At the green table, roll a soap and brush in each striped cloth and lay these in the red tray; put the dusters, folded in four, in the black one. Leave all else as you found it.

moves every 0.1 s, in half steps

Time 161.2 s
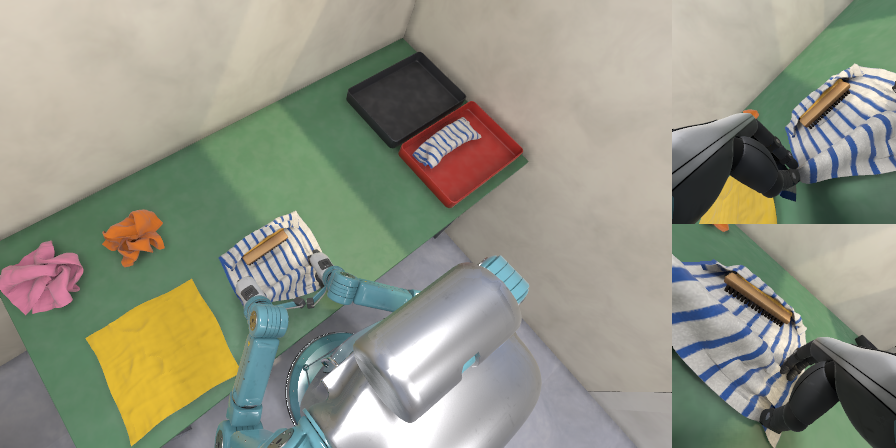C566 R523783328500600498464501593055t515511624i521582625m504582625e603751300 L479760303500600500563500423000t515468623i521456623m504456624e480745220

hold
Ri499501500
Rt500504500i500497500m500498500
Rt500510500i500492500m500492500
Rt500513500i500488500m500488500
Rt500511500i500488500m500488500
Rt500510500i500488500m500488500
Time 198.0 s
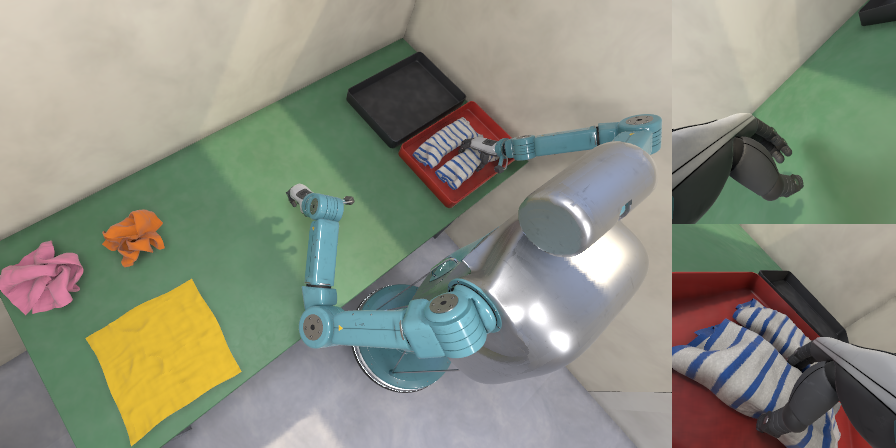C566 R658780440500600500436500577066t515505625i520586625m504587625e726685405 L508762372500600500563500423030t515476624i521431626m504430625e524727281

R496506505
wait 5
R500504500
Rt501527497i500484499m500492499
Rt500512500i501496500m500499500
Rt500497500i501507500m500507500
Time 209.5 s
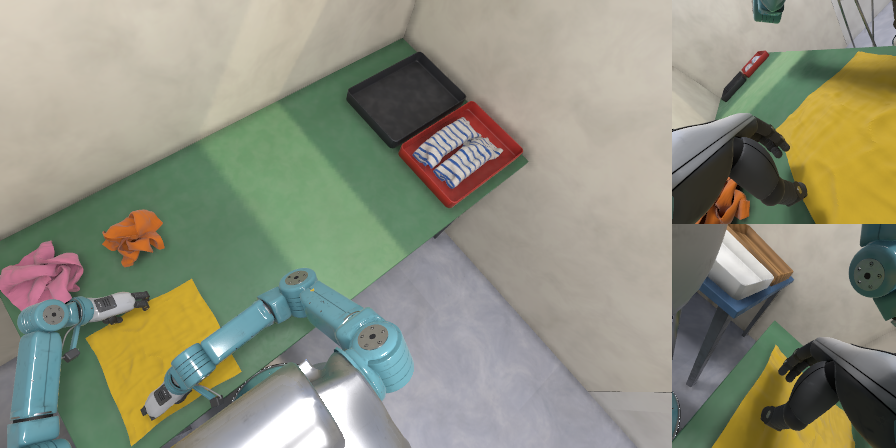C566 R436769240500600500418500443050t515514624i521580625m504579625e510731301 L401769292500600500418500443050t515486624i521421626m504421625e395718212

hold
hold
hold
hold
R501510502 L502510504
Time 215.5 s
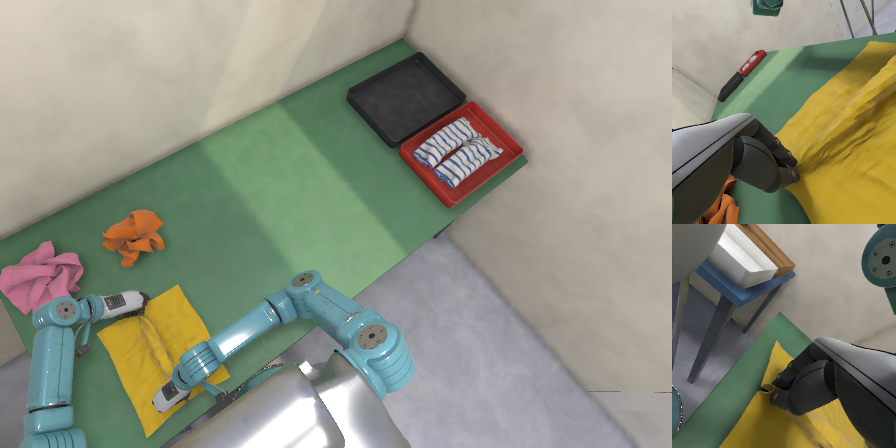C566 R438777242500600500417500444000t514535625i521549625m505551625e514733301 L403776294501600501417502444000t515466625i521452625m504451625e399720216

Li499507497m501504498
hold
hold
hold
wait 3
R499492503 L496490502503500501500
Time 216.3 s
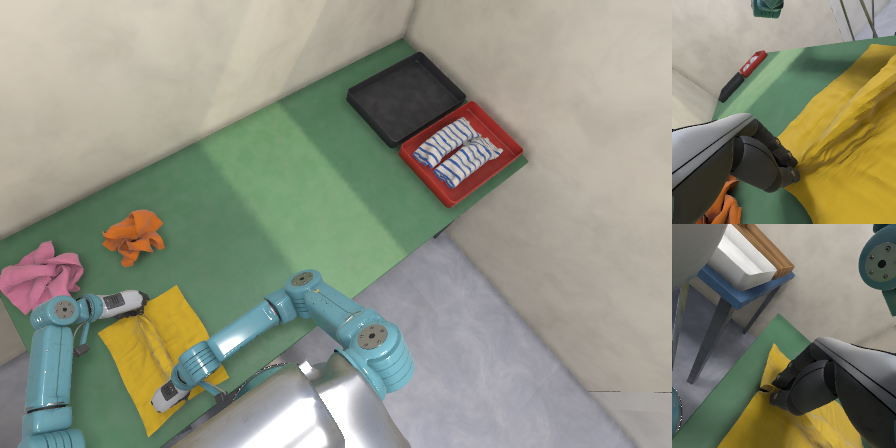C566 R438775242500600500417500444000t514535625i521549625m505551625e514733301 L403775295501600501417502444000t515467625i521453625m505451625e399720216

R497482504500498500500 L492480502504498503500
R495472507 L487472500505496504500
R495466507500496500500 L485466501506496506500
R495464507500496500500 L485464501506496506500
R493464508500496500500 L485464501506496506500
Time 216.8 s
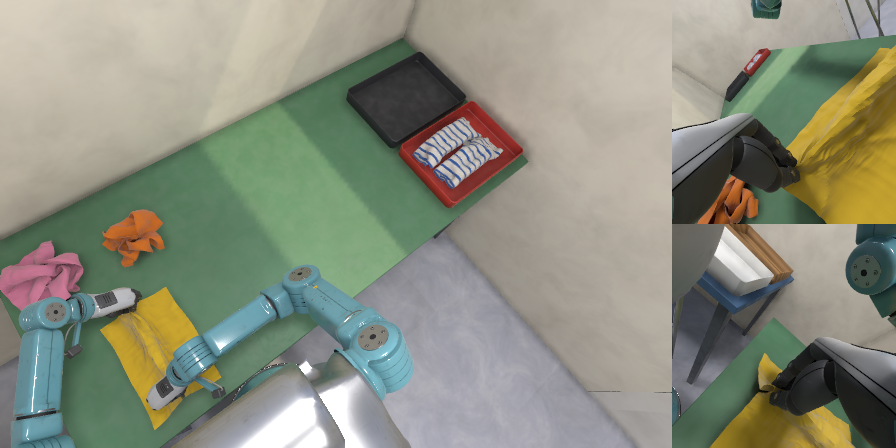C566 R437768244500600500419500442000t514535625i521549625m505551625e511730303 L400768295497600505419501442000t515467625i521453625m505451625e396718213

R492464507500496500500 L486464503506496506500
R492462507500496500500 L486462503506496506500
R493462508500496500500 L486462503506496506500
R495462507500496500500 L486464503506496503500t501487496
R495462507500496500500 L486464503506496503500
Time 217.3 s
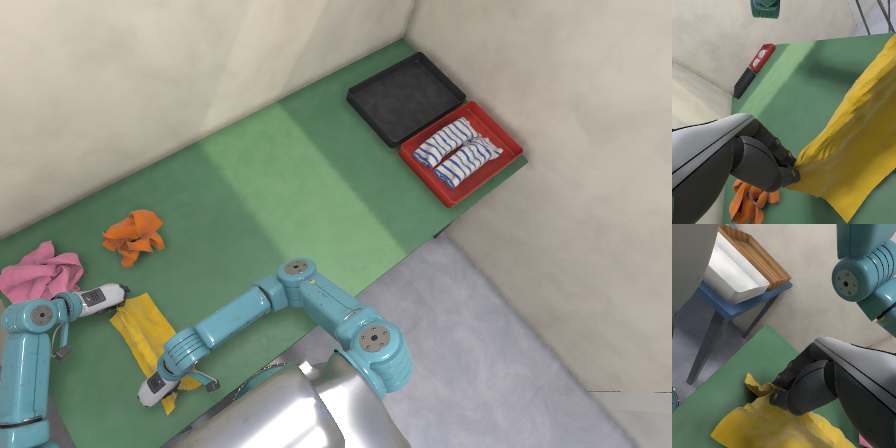C566 R435759246500600500421500439000t514535625i521549625m505551625e508725306 L396759296492599510421499439000t515467625i521453625m505451625e392715210

R493462508500496500500 L488462504507498505500e485482492
R492464507500496500500 L488462504506498506500
R494464506499496498500 L486464503505496504500m500503499
R495470507 L488470504504496503500
R496476505500498500500 L490478503504498503500
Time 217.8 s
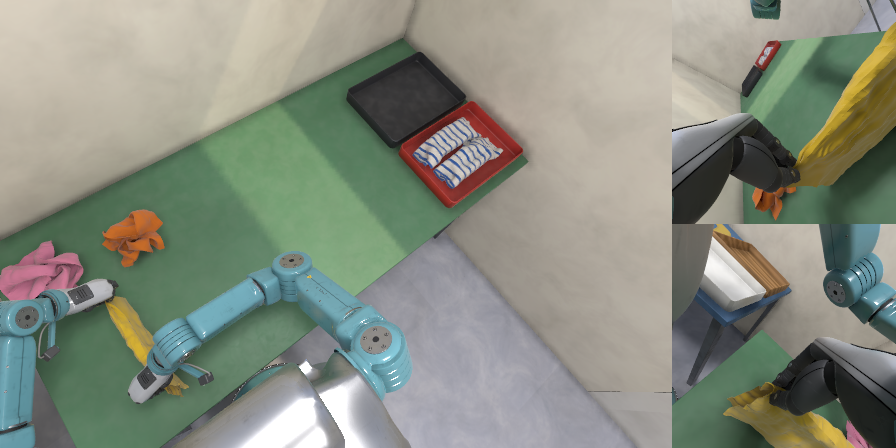C566 R433748248500600500423500436000t514535625i521549625m505551625e504720308 L392748297488598515423500436000t515467625i521453624m504451625e389712208

L495488503
R500496500 L498496501
hold
hold
hold
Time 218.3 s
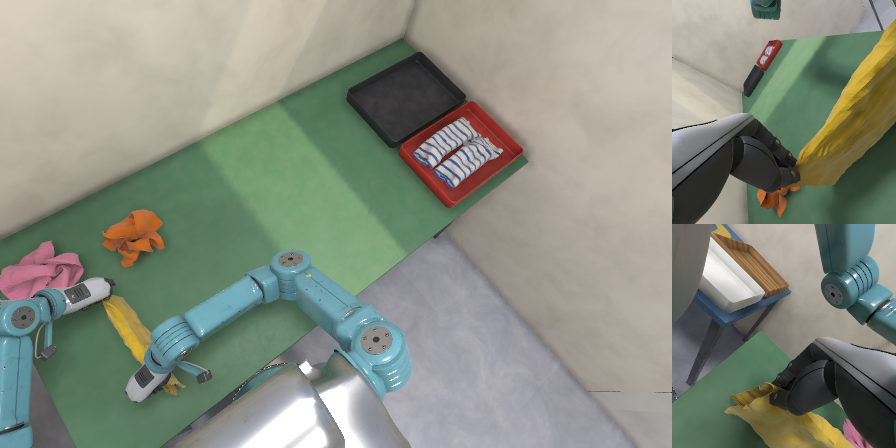C566 R432746249500600500423500436000t514535625i521549625m505551625e504719308 L392746297487598516423500436000t515467625i521453624m504452625e389711208

hold
hold
hold
hold
hold
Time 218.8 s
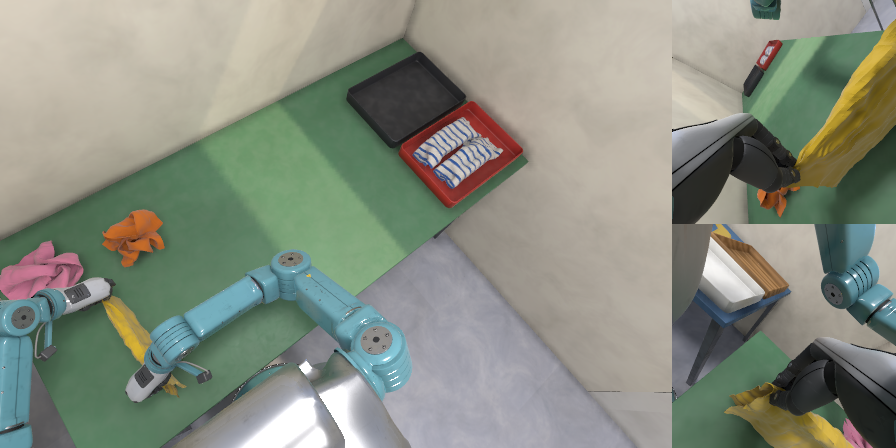C566 R432746249500600500423500436000t514535625i521549625m505551625e504719308 L392746297487598516423500436000t515467625i521453624m504452625e389711208

hold
hold
hold
hold
hold
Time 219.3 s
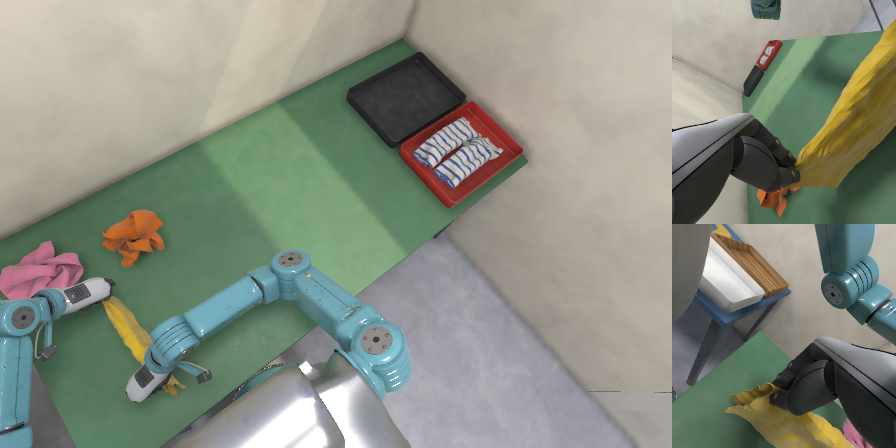C566 R432747249500600500423500436000t514535625i521549625m505551625e504719308 L392746297487598516423500436000t515467625i521453624m504452625e389711208

hold
hold
hold
hold
hold
hold
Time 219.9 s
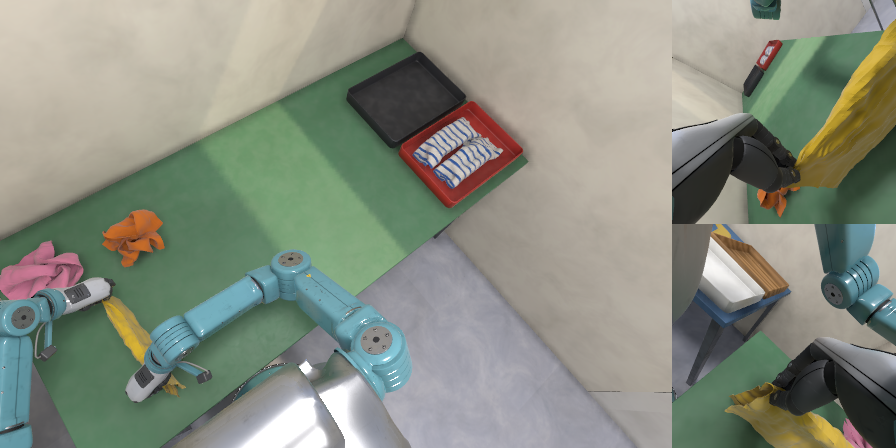C566 R432747249500600500423500436000t514535625i521549625m505551625e504719308 L392746297487598516423500436000t515467625i521453624m504452625e389711208

R505510502 L502510504
R507520505 L506520506
R511528508 L512528509
R515534510 L513532511
R518534513 L517534514
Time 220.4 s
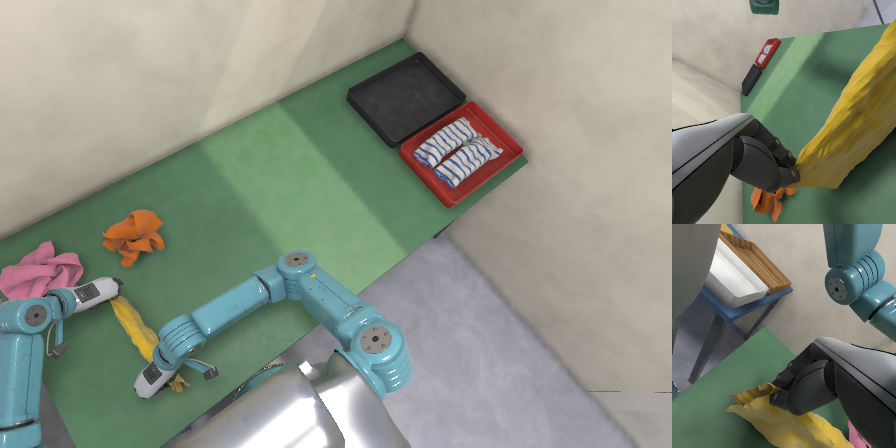C566 R435752250500600500423500436000t514535625i521549625m505551625e507721309 L394752299487598515423500436000t515467625i521453624m504452625e391713209

R520532516 L518532517
R522532515 L520530516
R522532515 L520530516
R521530518 L521530518
R521528518 L521528518
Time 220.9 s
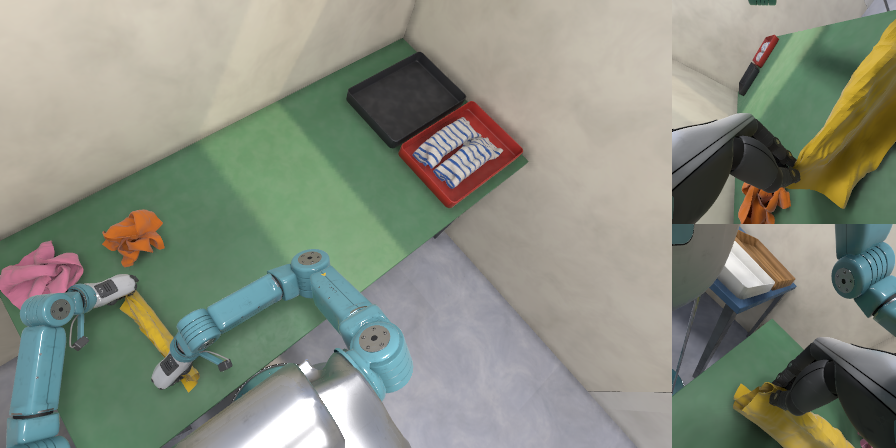C566 R440760255500600500423500436000t514535625i521549625m505551625e515725311 L399760303487598515423500436000t515467625i521453624m504452625e395717213

R523530517 L521528518
R522530515 L521530518
R522528515 L518530517
R521526518 L521526518
R524526519 L522524520
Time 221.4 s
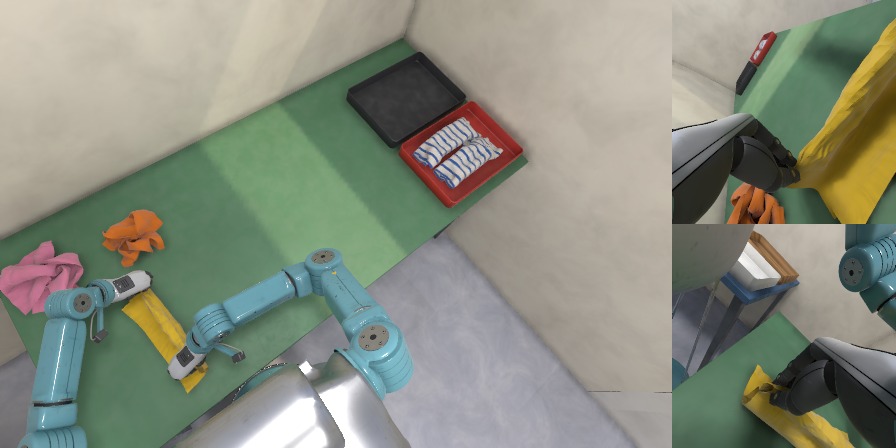C566 R446768260500600500423500436000t514535625i521549625m505551625e524727313 L406768309487598515423500436000t515467625i521453625m504452625e399719218

R526526518e530498513 L525524521
R525524521e530496513 L525524521
R525522521 L523522522
R525522521 L523522522
R525522521 L525522521
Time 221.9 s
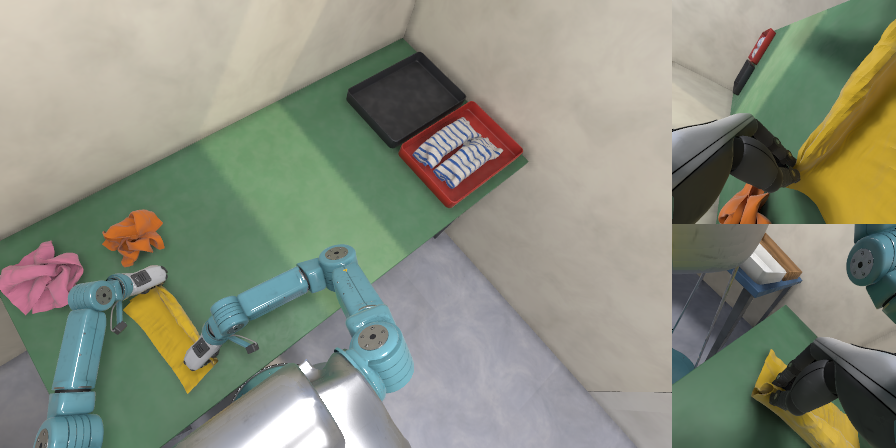C566 R453774266500600500423500436000t514535625i521549625m505551625e532727316 L412775314487598515423500436000t515467625i521453625m504452625e404721223

R527524520 L525522521
R527524520 L525522521
R528522522 L525522521
R525520521 L525520521
R521516518 L521516518
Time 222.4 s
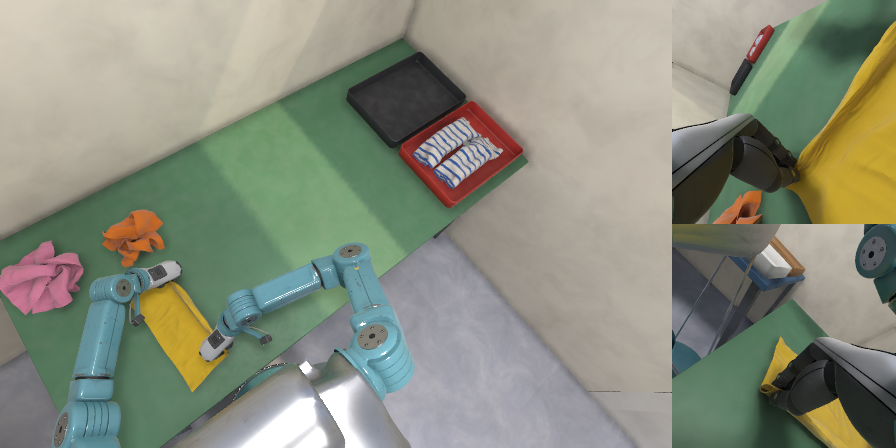C566 R460780271500600500423500436000t514535625i521549625m505551625e541726318 L419780320487598515423500436000t515467625i521453625m504452625e411722229

R517512514 L516510517
R511506508 L509506509
hold
hold
hold
Rt502509497i499496498m500499499 Lt501489497i499504498m500501499
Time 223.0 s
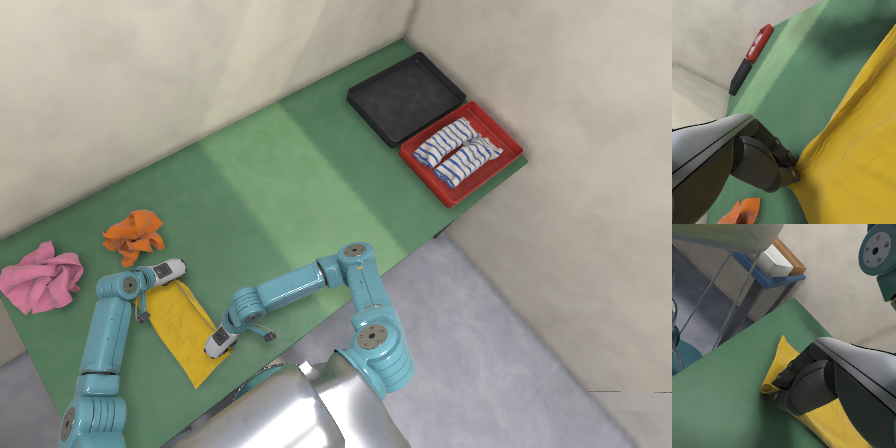C566 R461781273500600500423500436000t514535625i521549625m505551625e544726318 L421781321487598516423500436000t515467625i521453625m504452625e413721231

R501500502t502501499i500506501m499507500 L499500503t500497498i500493501m500492500
R504500503t501492500i500516501m499515500 L502500504t500506499i500482501m500486500
R505500504t501488500i500519500m500515500 L505498504t500509499i500479501m500481500
R505496504i500516499m500513500 L507496505t500510500i500481499m500485500
R506492506i500508499 L508492507i500490499
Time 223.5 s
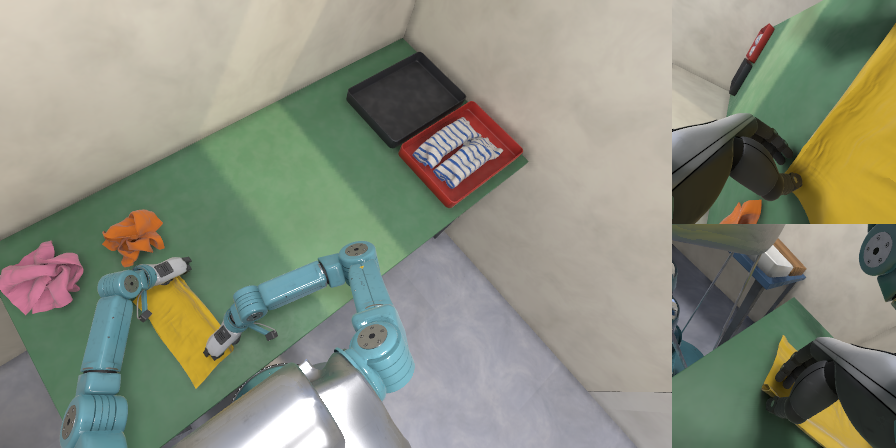C566 R462781273500600500423500436025t515527624i521566625m504566625e545725319 L421781322487598516423500436024t515474624i521434626m504434625e414721232

R509488509i500503500m500503500 L511488508t500502500
R510484510 L511484508
R508478507 L508480507
R504472503 L504474503
R500464500 L499464498
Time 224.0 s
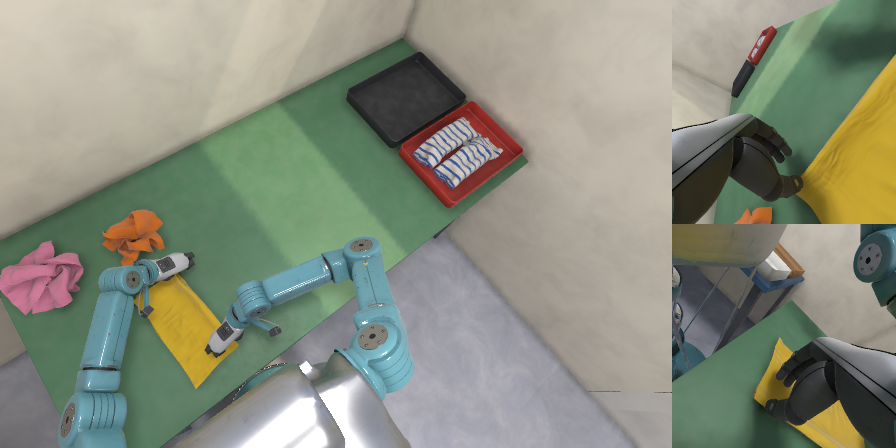C566 R464775275500600500423500436030t515524624i521570625m504569625e547723321 L424775324487598516423500436030t515476624i521431625m504430625e413720233

R495460496 L495460496
R494464497 L495464496
R495472496 L495472496
R499484498 L496484497
hold
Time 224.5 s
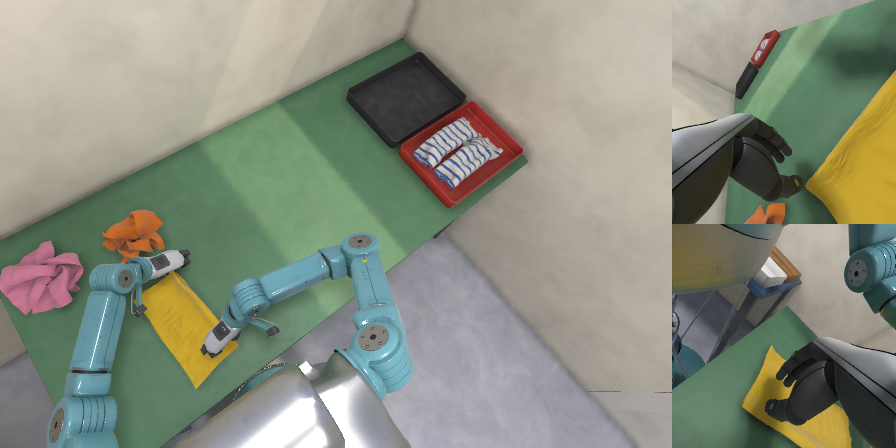C566 R463768274500600500423500436030t515524624i521570625m504569625e545721322 L422768323487598516423500436030t515476624i521431625m504430625e410718231

R500500500
hold
Rt500497500i500503500m500503500 L499500498500498500500t500504500i500496500m500496500
R499500507500508500500t500492500i500508500m500508500 L494498489500494500500t500509500i500491500m500491500
R500500516500516500500t500486500i500513500m500514500 L487498480499488498500t500514500i500486500m500486500
R499498523500526500500i500512500m500512500 L481494469497482495500
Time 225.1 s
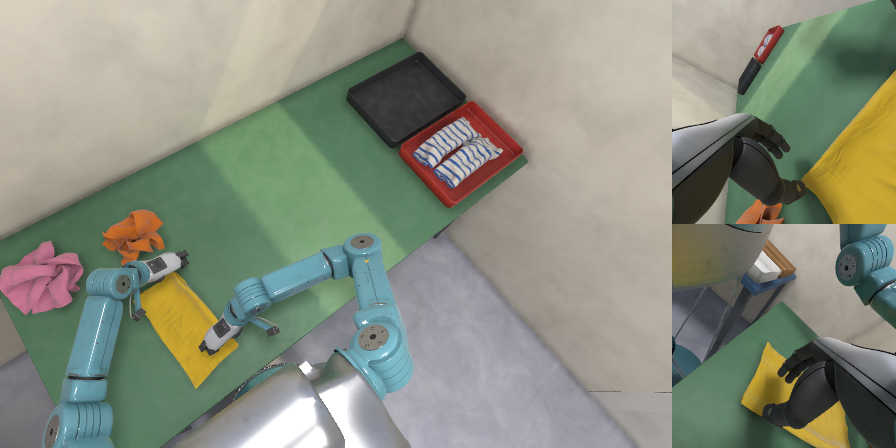C566 R463768277500600500418500442049t515515624i521579626m504579625e546721322 L420767320487598514427500431050t515486624i521420625m504420625e408719229

R499498528500532500500t500492500 L476492463497478495500i500493500e469508455
R500498530500532500500 L473494458495476496500
R498498530500532500500 L473494458494476494500
R498498530500534500500 L475492459496476493500
R498498530500534500500 L475494457497476495500
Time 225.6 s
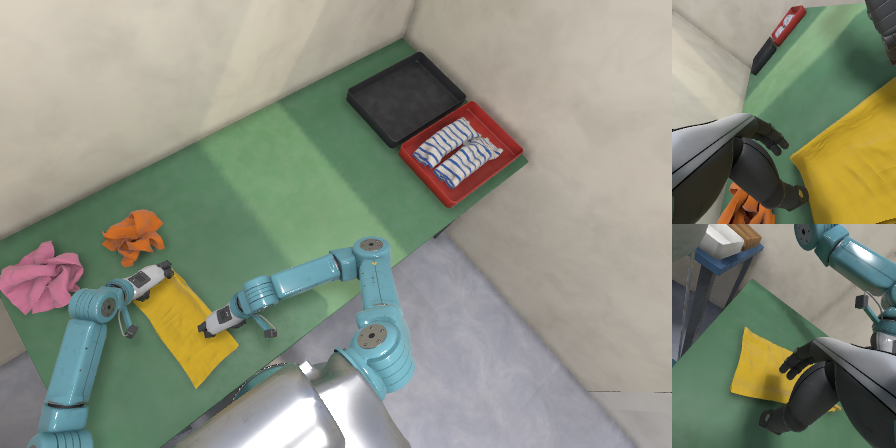C566 R463767284500600500406500467059t515510624i521584625m504584625e552722321 L414766310489599509442501418059t515490624i521416625m504416625e401722216

R500498530500534500500 L475494457495476496500
R497498529502532499500 L476494460494476494500
R491500525502530499500 L487498464497474495500
R483504518501528502500 L499504464497472495500
R475506513501526502500 L511508465500470496500
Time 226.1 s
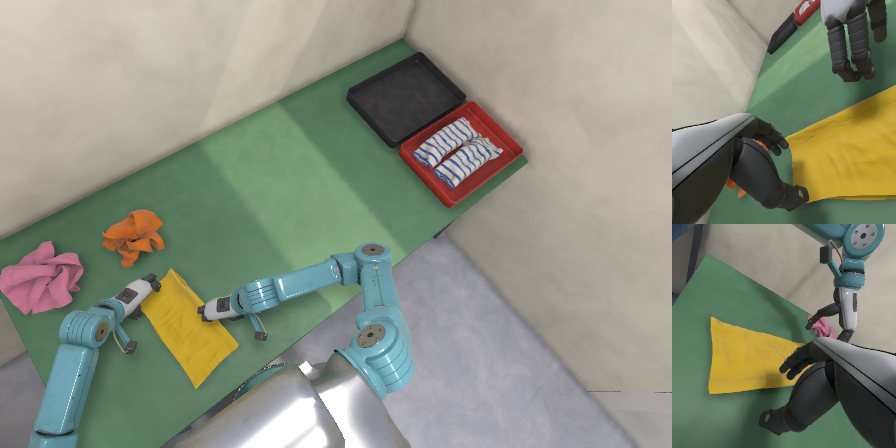C566 R461767291500600500400500496059t515510624i521584625m504584625e553725318 L410765299492600503464500407059t515490624i521416625m504416625e398725205

R472506511500522500500 L519510467500468496500
R470506512500522500500 L521512468500466496500
R470508512500522500500 L520512469500466496500
R469508510502522499500 L521510468501468497500
R469508510502524499500 L521510468501468497500
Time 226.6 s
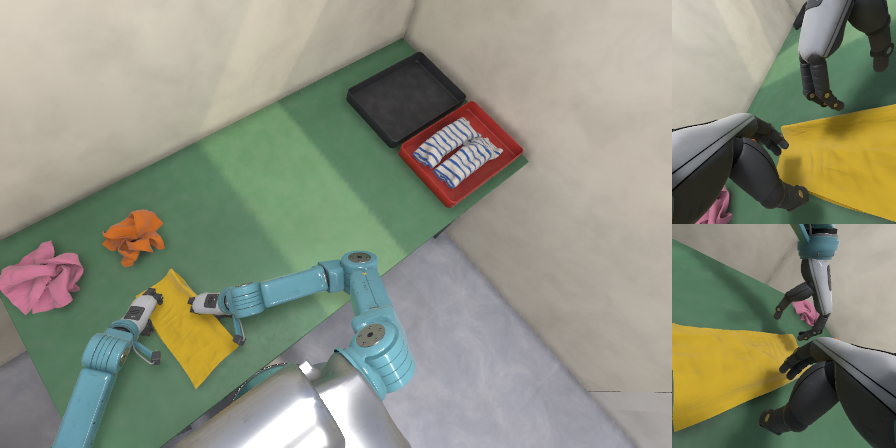C566 R452769294500600500402500519059t515510624i521584625m504584625e545730314 L416768289495600502497502400059t515490624i521416625m504416625e402731195

R469506510500524500500 L521512468500466496500
R469506510501522502500 L520512469500466496500
R470508512501522502500 L520512469501468497500
R470508512500522500500e468508488 L521510471501468497500
R473506510500520500500e470504491 L518508474501472497500
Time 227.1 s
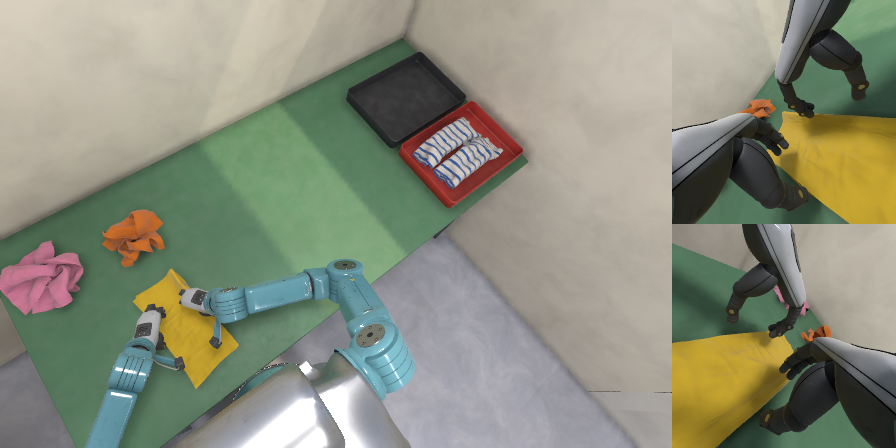C566 R444771297500600500408500539059t515510624i521584625m504584625e537733310 L422771281498600502527502404059t515490624i521416625m504416625e409738188

R480504506501514502500 L512508480501480497500
R490502503500508500500 L508506489499490498500
hold
L502500499500500500500
hold
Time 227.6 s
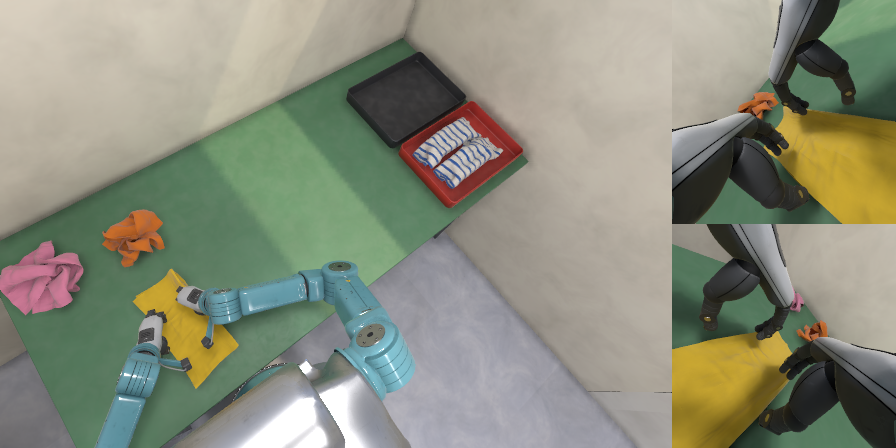C566 R442772298500600500410500544059t515510624i521584625m504584625e534734309 L423772279499600502534502406059t515490624i521416625m504416625e412740186

R499502498 L500502500
R499510498 L502510504
R496522497 L505520504
R496530497 L506530506
R496534497 L506536506
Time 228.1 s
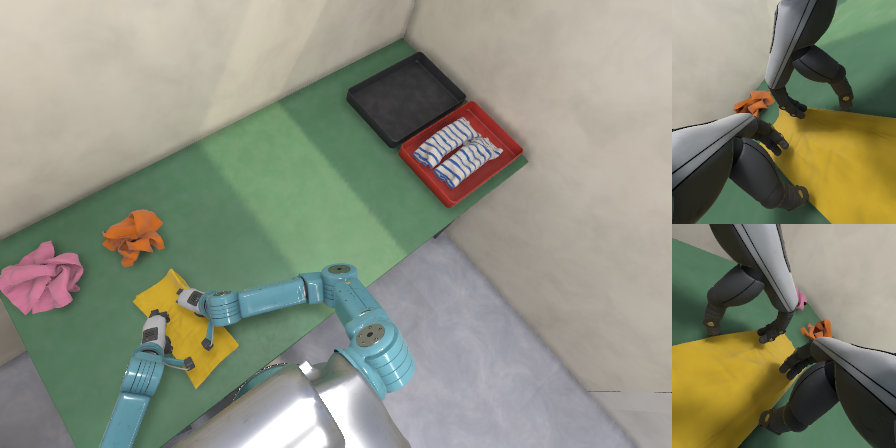C566 R442776297500600500410500544059t515510624i521584625m504584625e534735307 L424776280499600502534502406059t515490624i521416625m504416625e414741186

R497532499 L505532504
R497526499 L504526503
R499522498 L500522500
R500518500 L500518500
R500514500 L500514500
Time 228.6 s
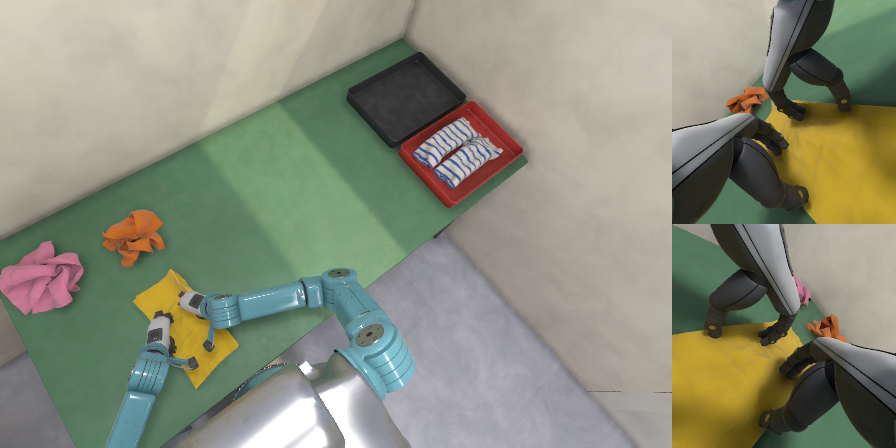C566 R441783297500600500410500544059t515510624i521584625m504584625e534737305 L424783280499600502534502406059t515490624i521416625m504416625e416742185

R500510500 L500510500
R500506500 L500508500
Lt501500501
hold
Rt501500500
Rt501504500i500497500m500498500 Lt501496500i500503500m500503500
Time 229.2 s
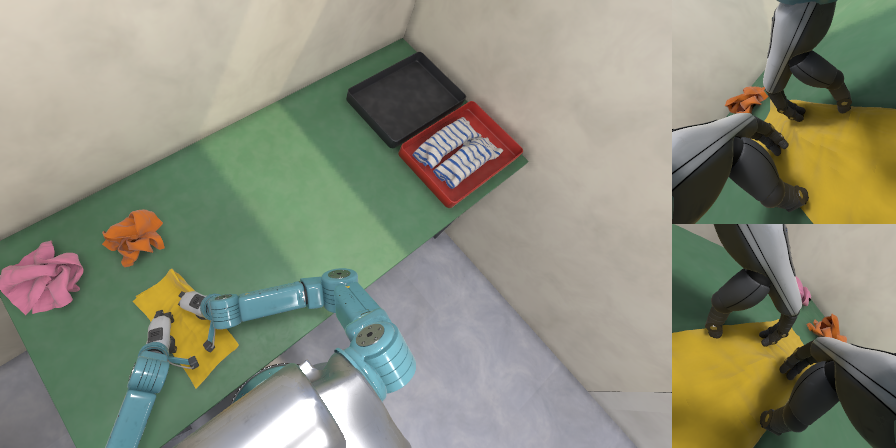C566 R441783297500600500410500544059t515509624i521584625m504584625e534737305 L424783280499600502534502406060t514491624i521416625m504416625e416742186

Rt500506500i500495500m500495500 Lt501495500i500505500m500505500
Li500505500
Rt500505500i500495500m500495500 Lt501495500i500505500m500505500
Rt500505500i500495500m500495500 Li500505500m500505500
Ri500495500 Lt501495500i500505500m500505500
